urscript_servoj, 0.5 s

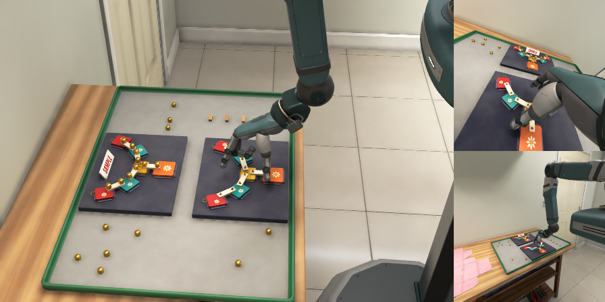R joints -8 67 124 -53 32, 486 92 62, 10 34 -93, 95 -30 0, 59, tips 15 -2 126, 14 99 126, 7 43 74. Torso joints 875. Base. Camera 429 1045 945, 8 -75 -66, -100 -10 -1
servoj([-0.1410, 1.1697, 2.1675, -0.9229, 0.5670])
rq_move(99)
set_thumb([0.015, -0.002, 0.126])
set_index([0.014, 0.099, 0.126])
set_middle([0.007, 0.043, 0.074])
set_torso([0.875])
set_base([0.000, 0.000, 0.0000])

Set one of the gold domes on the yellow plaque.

servoj([-0.2089, 1.1686, 2.1512, -0.9051, 0.5681])
rq_move(90)
set_thumb([0.015, -0.004, 0.124])
set_index([0.015, 0.096, 0.125])
set_middle([0.007, 0.043, 0.073])
set_base([0.000, 0.000, 0.0001])
